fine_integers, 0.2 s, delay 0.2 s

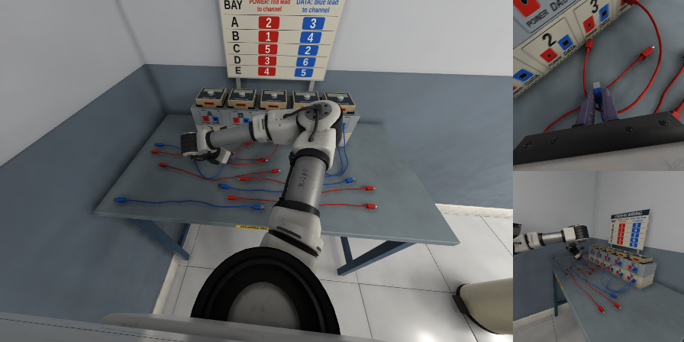R 751 161 31, 58 -33 -75, -50 -87 0, 14. Base. Head 5 50. Camera 247 7 543, 64 6 -77, 9 -100 0
75071,16099,3087,26828,-7221,10216,1396,0,0,0,877,8709

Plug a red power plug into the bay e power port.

72912,17065,2457,24980,-10327,9524,0,-16,-2,1,873,8707
